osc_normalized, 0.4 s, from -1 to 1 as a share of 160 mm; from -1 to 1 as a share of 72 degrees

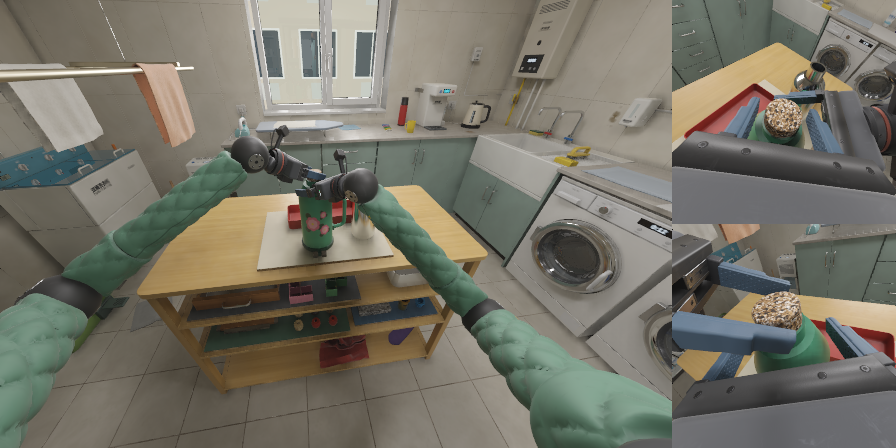R 814 -35 248, 77 53 -34, 57 -82 0, 110. L 817 -37 293, 46 -76 -46, -85 -52 0, 66. Base. Head -8 35. Camera 152 -12 570, 81 -11 -58, -14 -99 0

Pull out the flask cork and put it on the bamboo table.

[0.003, 0.002, -0.002, 0.000, 0.000, 0.000, -0.49, 0.002, -0.004, -0.002, 0.000, 0.000, 0.000, 0.53, 0.000, 0.000, 0.000, 0.000, 0.000]
